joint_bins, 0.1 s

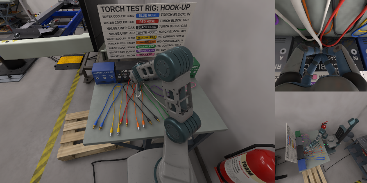R joints 19 -49 20 121 20 -3 -24, 702 99 88, 72 3 -69, 46 73 51, 7, tips 0 -18 155, 17 0 155, 0 7 151, -9 0 152. Torso joints 578. Base. Head -6 49. Camera 17 155 688, 66 -7 -75, -10 -100 0

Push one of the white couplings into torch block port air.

128 129 129 127 127 128 127 0 128 128 128 128 128 128 128 128 128 128 128 128 128 128 128 128 128 128
